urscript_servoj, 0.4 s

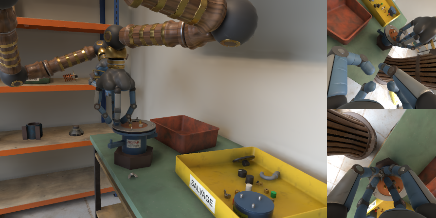R joints 19 78 -103 128 73 -87 131, 398 57 158, -1 0 -100, 94 -34 -1, 28, tips 0 -23 179, 23 0 178, 0 24 179, -23 0 179. L joints 87 47 -81 113 101 -99 111, 499 291 219, -11 -76 -65, -10 -64 76, 14, tips 0 0 178, 34 0 132, 0 -34 132, -34 0 132. Torso joints 397. Base. Camera 16 -762 401, 57 79 -22, 82 -58 4
servoj([0.3303, 1.3635, -1.7988, 2.2349, 1.2696, -1.5214, 2.2875]) # right
rq_move(219) # right
set_thumb([0.000, -0.023, 0.179]) # right
set_index([0.023, 0.000, 0.178]) # right
set_middle([0.000, 0.024, 0.179]) # right
set_ring([-0.023, 0.000, 0.179]) # right
servoj([1.5230, 0.8158, -1.4122, 1.9776, 1.7628, -1.7341, 1.9308]) # left
rq_move(236) # left
set_thumb([0.000, 0.000, 0.178]) # left
set_index([0.034, 0.000, 0.132]) # left
set_middle([0.000, -0.034, 0.132]) # left
set_ring([-0.034, 0.000, 0.132]) # left
set_torso([0.397])
set_base([0.000, 0.000, 0.0000])

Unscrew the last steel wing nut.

servoj([0.3289, 1.3687, -1.8011, 2.2401, 1.2616, -1.5182, 2.2596]) # right
rq_move(237) # right
set_thumb([0.000, -0.016, 0.179]) # right
set_index([0.017, 0.000, 0.179]) # right
set_middle([0.000, 0.016, 0.178]) # right
set_ring([-0.016, 0.000, 0.179]) # right
rq_move(237) # left
set_thumb([0.000, -0.001, 0.178]) # left
set_ring([-0.034, 0.000, 0.133]) # left
set_base([0.000, 0.000, 0.0001])
